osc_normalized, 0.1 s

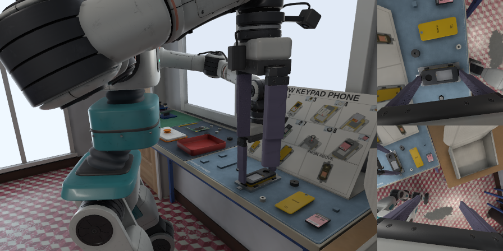R 312 -400 1034, 0 0 -100, 0 -100 0, 128. L 435 -89 814, 0 0 -100, -88 -48 0, 123. Base. Camera 172 -805 1187, 7 96 -28, 100 -8 -3

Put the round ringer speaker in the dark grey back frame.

[0.000, 0.000, 0.000, 0.000, 0.000, 0.000, -1.00, -0.010, 0.021, 0.050, 0.000, 0.000, 0.094, -0.29, 0.000, 0.000, 0.000]
